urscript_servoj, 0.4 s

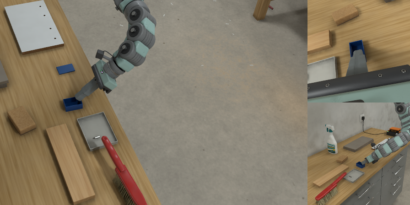R joints -2 -1 -17 23 -82 -31 92, 423 -127 42, -6 -74 -67, -100 8 0, 0. Torso joints 534. Base. Camera 1492 -469 1294, -57 35 -75, 41 90 10
servoj([-0.0264, -0.0136, -0.2943, 0.4081, -1.4270, -0.5429, 1.6133])
rq_move(255)
set_torso([0.534])
set_base([0.000, 0.000, 0.0000])

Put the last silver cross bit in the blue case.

servoj([-0.0027, -0.0183, -0.2835, 0.4142, -1.4040, -0.5352, 1.5840])
